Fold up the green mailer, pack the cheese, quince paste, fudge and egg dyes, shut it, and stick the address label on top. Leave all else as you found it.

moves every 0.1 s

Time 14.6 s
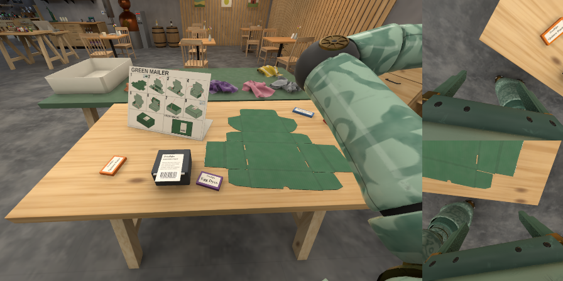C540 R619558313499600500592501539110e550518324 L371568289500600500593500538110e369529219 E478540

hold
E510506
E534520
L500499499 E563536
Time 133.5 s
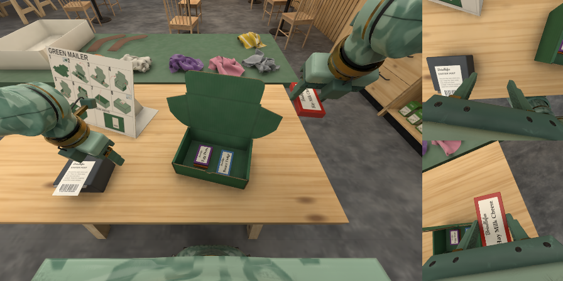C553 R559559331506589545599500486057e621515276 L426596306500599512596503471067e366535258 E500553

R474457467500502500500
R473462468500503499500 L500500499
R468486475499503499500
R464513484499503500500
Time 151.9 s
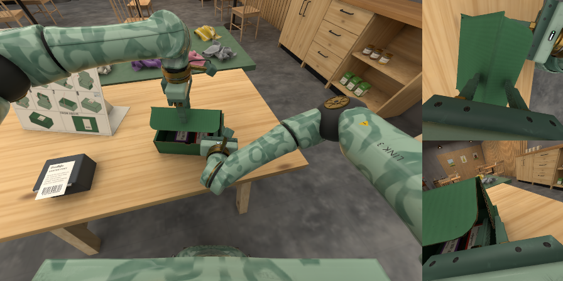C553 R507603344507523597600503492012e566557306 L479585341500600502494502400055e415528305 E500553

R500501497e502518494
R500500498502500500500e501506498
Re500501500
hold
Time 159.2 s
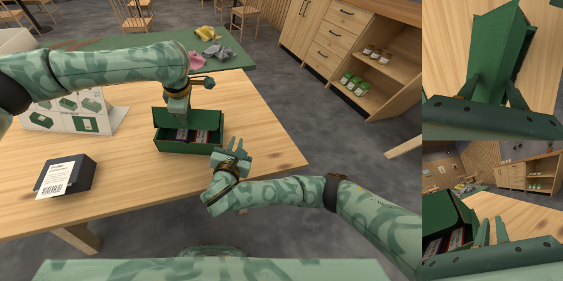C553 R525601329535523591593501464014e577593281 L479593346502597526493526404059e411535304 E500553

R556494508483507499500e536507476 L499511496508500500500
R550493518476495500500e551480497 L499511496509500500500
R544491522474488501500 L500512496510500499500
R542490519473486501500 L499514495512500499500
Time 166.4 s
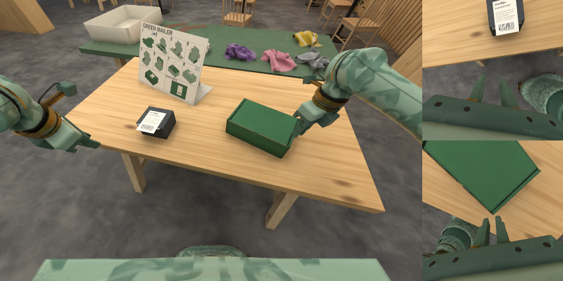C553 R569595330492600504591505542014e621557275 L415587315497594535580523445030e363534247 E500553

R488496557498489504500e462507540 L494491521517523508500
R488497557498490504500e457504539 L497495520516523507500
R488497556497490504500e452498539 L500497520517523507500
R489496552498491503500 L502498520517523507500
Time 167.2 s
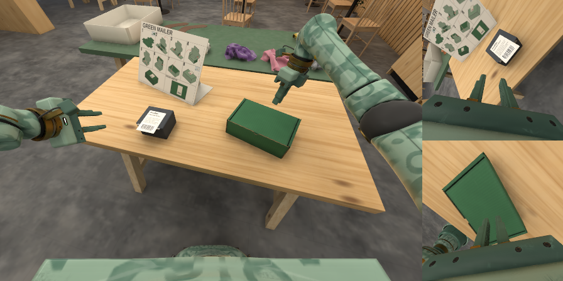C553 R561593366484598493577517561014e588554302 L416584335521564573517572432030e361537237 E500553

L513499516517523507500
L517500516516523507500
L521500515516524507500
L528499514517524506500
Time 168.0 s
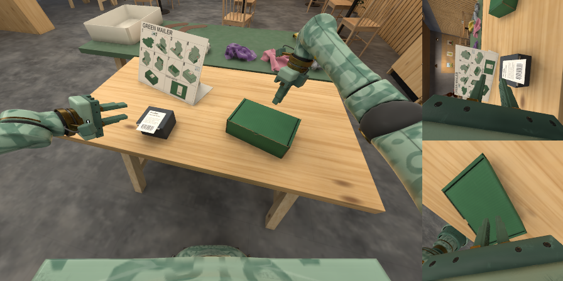C553 R561593367484598493577517561014e588554302 L431584345552542574475591466030e363538247 E500553

hold
L501500500
hold
R500499499
hold
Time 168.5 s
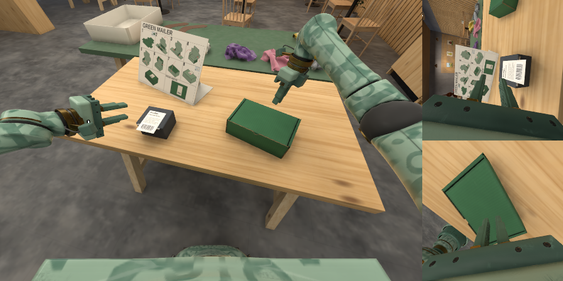C553 R561593367484598493577517561014e588554302 L431584345552542574475591465030e363539247 E500553

R500499499
hold
hold
L499504499502500499500
L499510498503500498500
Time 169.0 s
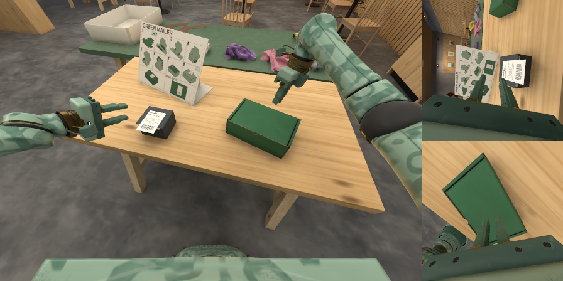C553 R561593366484598493577517561014e588554302 L431585345553541575476591467030e363539247 E500553

L499512498503500498500
L500511498503500498500
L500512497503500498500
L500512497503501498500
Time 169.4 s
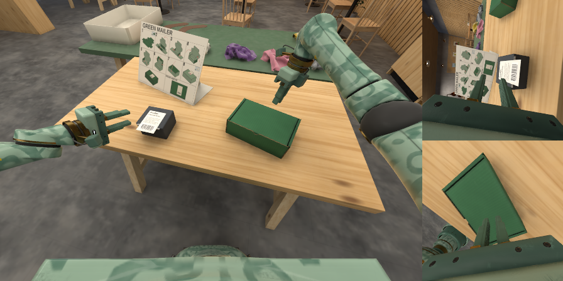C553 R561593366484598493577517561014e588554301 L431591344554535576480594471030e363545245 E500553

L500512498503500498500
L500513498504500498500
L500515497504500497500
L499516497504500497500
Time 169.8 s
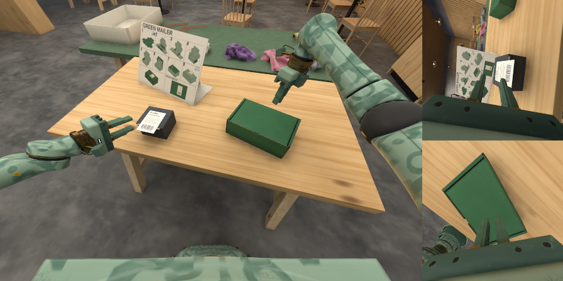C553 R561593366484598493577517561014e588554301 L431597343556529578484596476030e364556242 E500553

L498516497505500497500
L499516497505499497500
L500520499505499496500e518542483
L503527503507500495500
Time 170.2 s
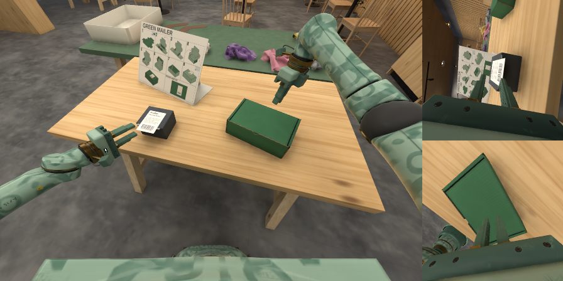C553 R561593367484598494577517561014e588554302 L430606343557519580489598484030e370572235 E500553

L506526507506500496500
L510514513503499498500
L511505515
L509502512
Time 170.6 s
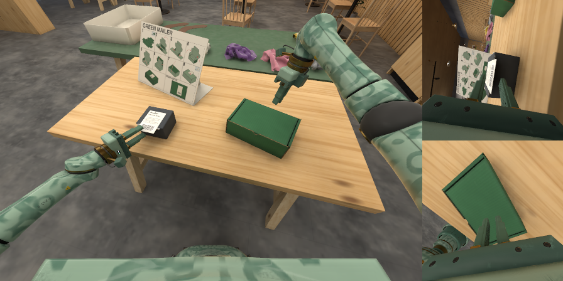C553 R561593366484598494577517561014e588554301 L434612347557514581492599489030e379585236 E500553

L505500507
L502499502
hold
hold
hold
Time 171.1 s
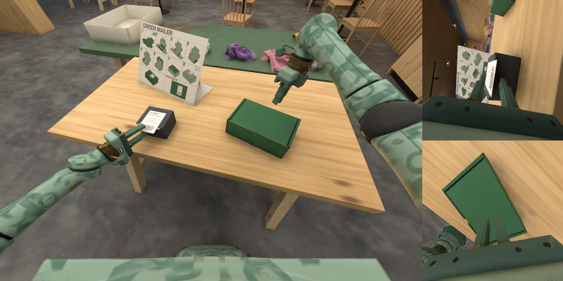C553 R561593366484598493577517561014e588554302 L435612349556514581492599488030e380586239 E500553

R500499500500500500486 L500500499500500500470
hold
L500499500
hold
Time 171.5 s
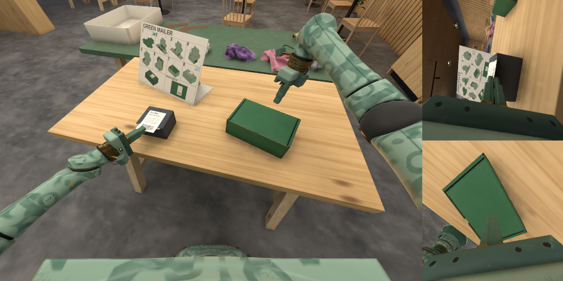C553 R561593367484598494577517561000e588554302 L435611350557513581494599489000e380586239 E500553

hold
hold
L500500500
L500494500
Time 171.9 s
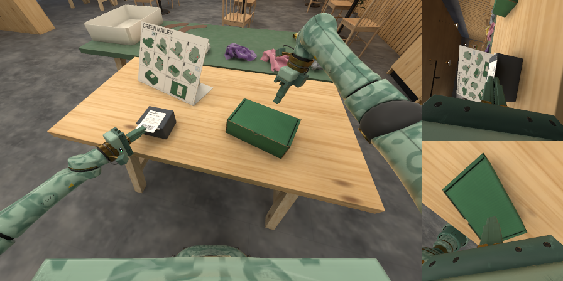C553 R561593367484598493577517561000e588554302 L435611349556513581494599489000e380586238 E500553

L500485500
R500499499 L500477499
L512477499500501501500
L533483500500503500500
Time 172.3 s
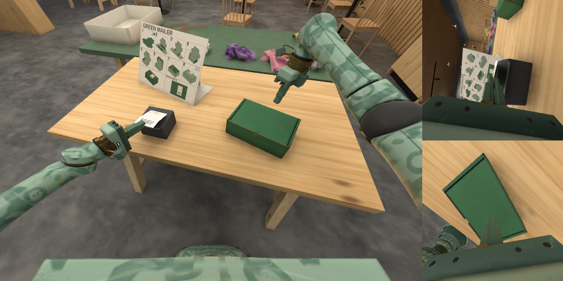C553 R561592367484598494577517561000e589554302 L440602349557514581492599488000e375579241 E500553

L549489501500504500500
L555494500499504500500
L558497499499505499500
L559498499499505499500
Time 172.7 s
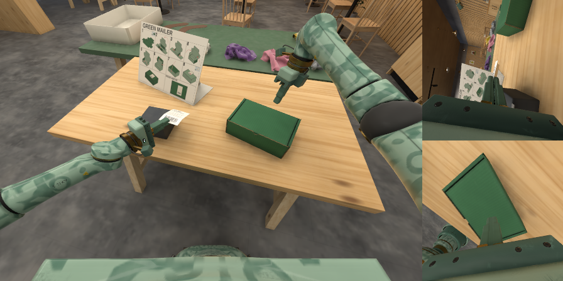C553 R561593367484598493577517561000e588554302 L461600350562514577492599488000e378579254 E500553

L560498500499505499500
L560497500499505500500
L559497499499504500500
L558498499499504500500
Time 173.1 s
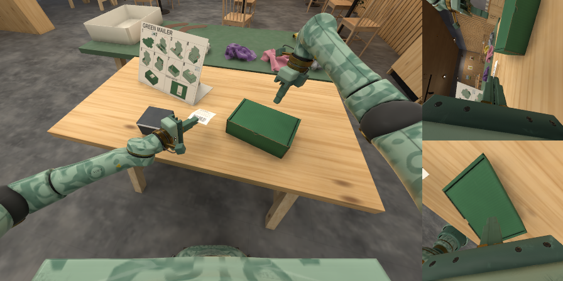C553 R561593366484598493577517561000e588554302 L487599350567515573492599487000e390583269 E500553

L559498500499505500500
L559498500499505499500
L559497499499505499500
L558497499499505500500
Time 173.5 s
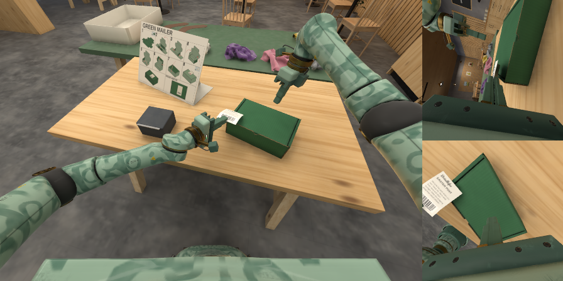C553 R561593366484598493577517561000e588554302 L514598350573515567492599487000e408586282 E500553

L558498499499504500500
L559498500499504499500
L556498500499504499500
L552498499499504500500
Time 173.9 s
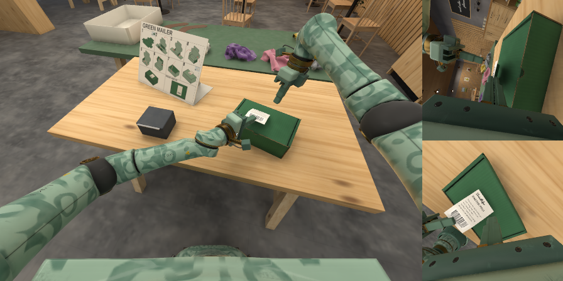C553 R561593366484598493577517561000e588554301 L539597350577515562491599486000e429587289 E500553

L537498499499503500500
L517499499
hold
hold
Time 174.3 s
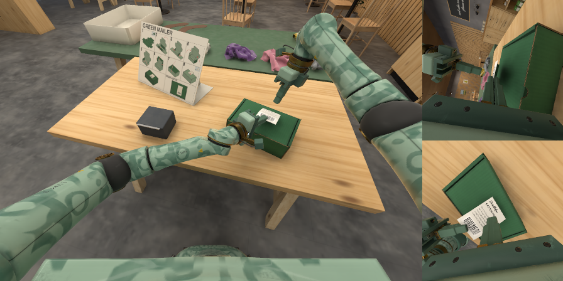C553 R561593367484598493577517561000e588554302 L549597349579516560491599486000e438586291 E500553

L499499500
hold
hold
L499499500
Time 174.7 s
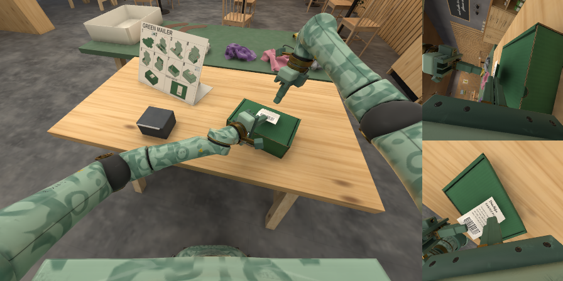C553 R561593366484598493577517561000e588554302 L549597350579516560491599486000e438585291 E500553

hold
hold
hold
R501516499 L501508501498501501500
R502531499500501500500 L502517502495501503500
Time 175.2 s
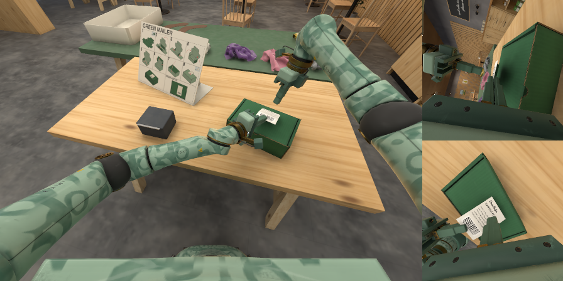C553 R561595367484598493577517561000e588555301 L549598350579517559490598485000e438585291 E500553

R502532499 L502517501495500503500
R501524500 L501512500497500502500
R500518499 L500506499
R500513499 L499501499499500501500
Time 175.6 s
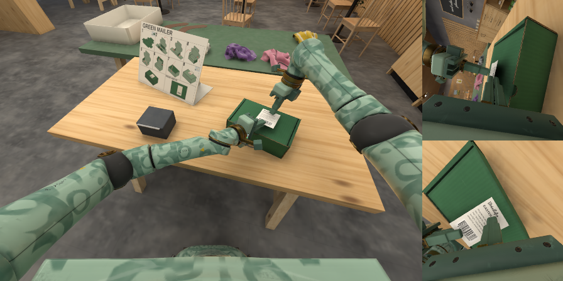C553 R561607366484598493578517560000e587561300 L550604350578523558487597480000e439584292 E500553

R500510499
R500507500
L500500499
hold
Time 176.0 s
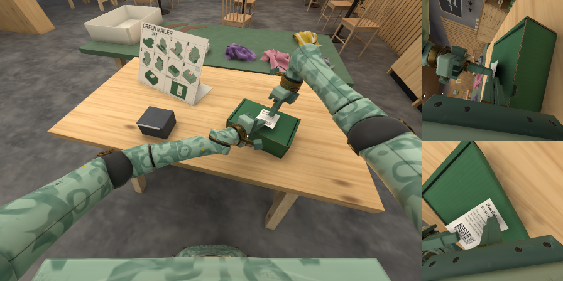C553 R561610367484598494578517560000e587562300 L550604351578524558486597479000e439584293 E500553

hold
hold
L500499499500501500510
L500499499500501500509
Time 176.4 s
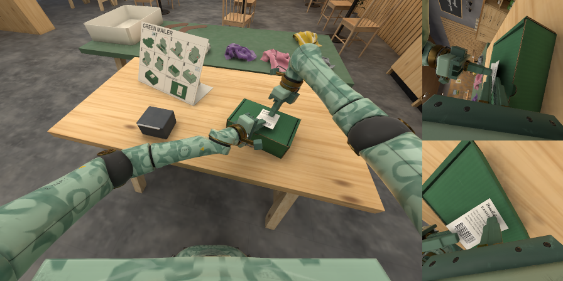C553 R561610367484598494578517560000e587562300 L550604351578524558486597479009e439584293 E500553

hold
hold
L497500497
L492500489e488503497
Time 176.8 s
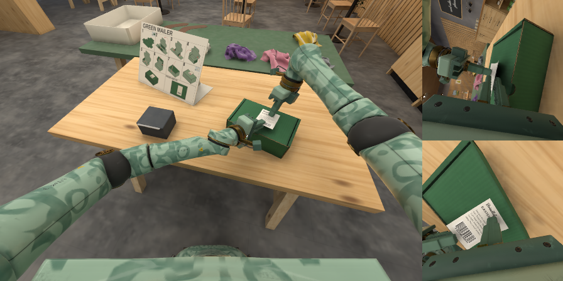C553 R561610367484598494578517560000e587562300 L549604350578524557486597479008e438584293 E500553

L487499483e482505495
L485498480e480507493
L482497477e476507492
L477494473e471506490
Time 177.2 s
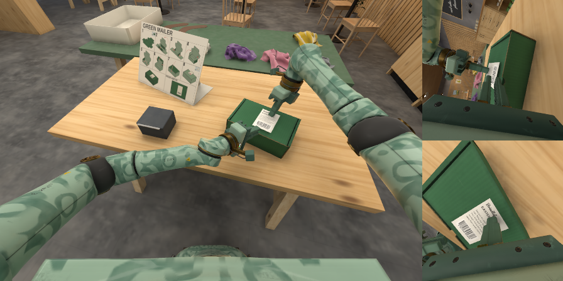C553 R561609367484598494578517560000e587562300 L541603339578524557486597479008e429586290 E500553

R499499498 L475488473e470502491
R497489495 L478482476e473497494
R492486487 L485483482e482496497
R486494477 L493491491e492498498
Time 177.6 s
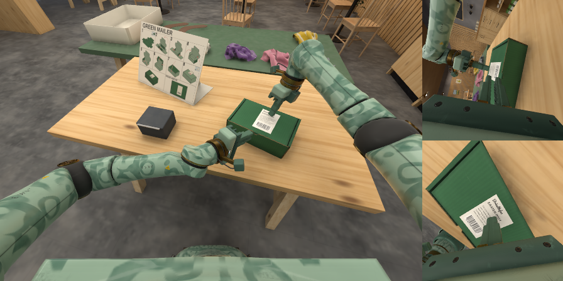C553 R559606362484599494578516560000e590562298 L532597329578524557486597479008e418586287 E500553

R486506477 Le498499500
R493512488
R498511497 L500499500
R499505500
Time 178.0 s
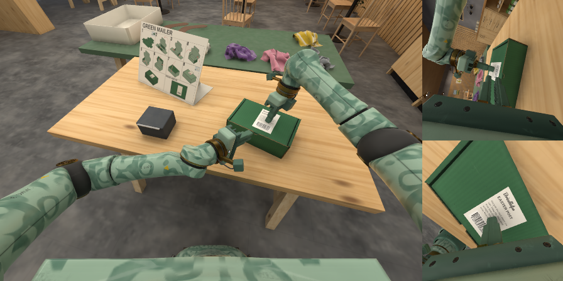C553 R556610358484599494578517560000e593566295 L532597329578524557486597479008e417586287 E500553

R499497498
R497488495
R493486488 L500500500
R486495478
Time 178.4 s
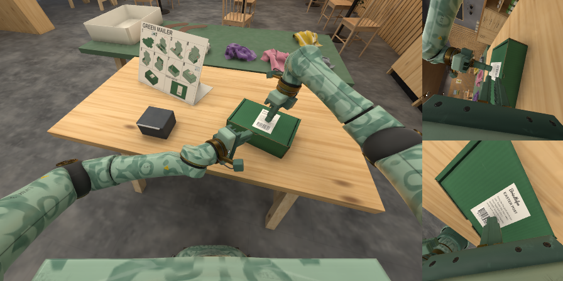C553 R553606354484599494578516560000e595565295 L532597330578524557486597479008e417586287 E500553

R487506478
R494512489
R498511498
R499506500
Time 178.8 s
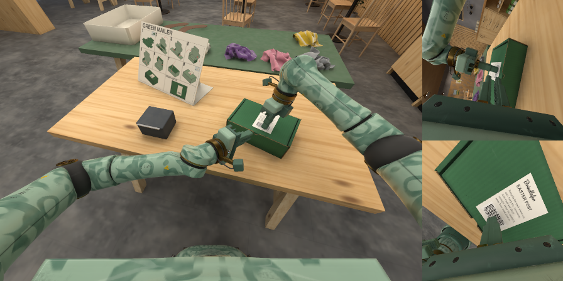C553 R551610350484598494578517560000e597568292 L532597330578524557486597479008e417586287 E500553

R500495499e499501500
R500483499
R500471500
R500464500
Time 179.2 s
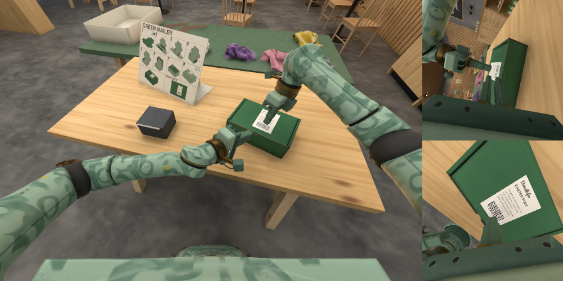C553 R551601350484598494578517560000e597565293 L532597330578524557486597479008e417586287 E500553

R500470500
R500486499
R500497499
hold
hold
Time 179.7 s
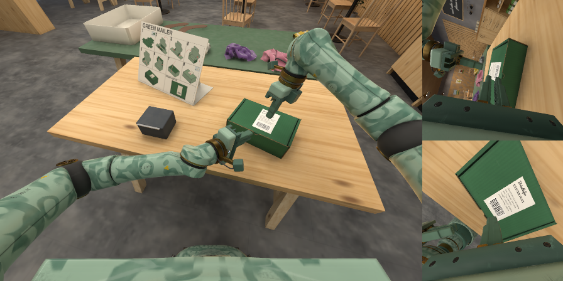C553 R551595350484598494578517560000e598560295 L532597330578524557486597479008e417586287 E500553

R514496480500500500540 L482491505500500500540
R528492460500500500540 L464482510500500500540
R533490452500500501540e545496464 L463481509501500500540
R533491452499500501526e541494461 L470484508501500499513
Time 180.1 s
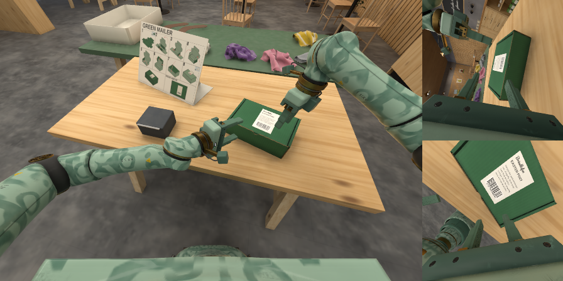C553 R560592337483598495578516560043e613558284 L521591333578524558486597479057e406579287 E500553

R533491454e538490460 L483491506
R532491454 L494497502
R530492457
R526492464
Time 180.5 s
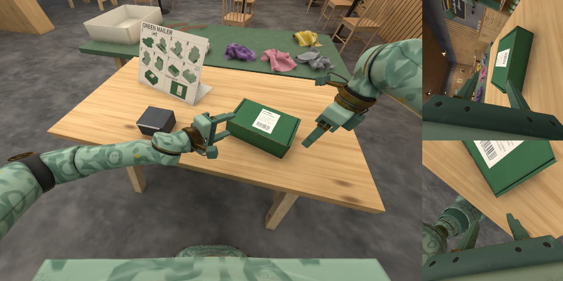C553 R573589319483598495578517560060e628553265 L516589334579523557487597480060e402576286 E500553

R514495479
R504499492
R501500499
hold
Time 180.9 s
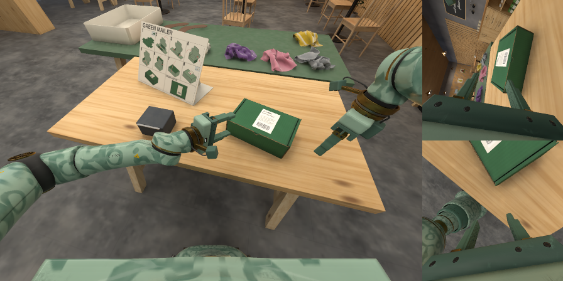C553 R578588312483598494578517560060e631550260 L516589334579523557487597480060e402576286 E500553

hold
hold
L500500499
hold
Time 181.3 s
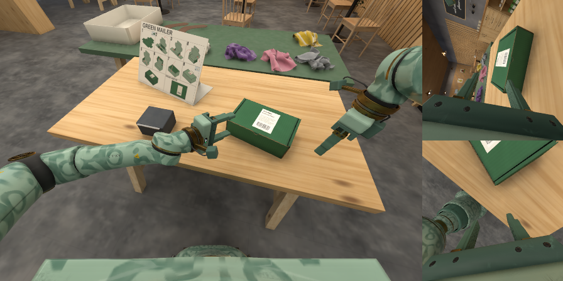C553 R578587312483598494578517560060e631550260 L516589334579523558487597480060e402577286 E500553

hold
hold
hold
hold
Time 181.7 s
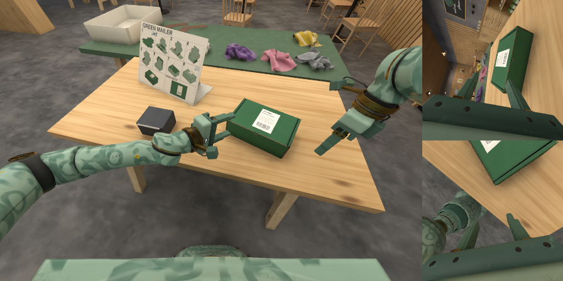C553 R578587312483598494578517560060e631550260 L516589334579523558487597480060e402577286 E500553

done
